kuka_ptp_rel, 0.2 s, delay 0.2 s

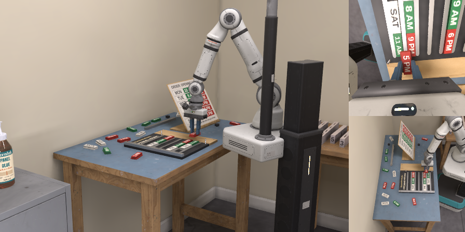R joints -43 23 137 1 19 109, 317 244 67, 0 1 -100, 92 38 1, 23. Torso joints 545. Base. Camera -1413 1517 669, 81 -54 -24, -55 -83 0

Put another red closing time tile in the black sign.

PTP_REL {A1 0.82, A2 1.70, A3 0.66, A4 0.26, A5 -2.38, A6 -1.08}
GRIP(0.0)
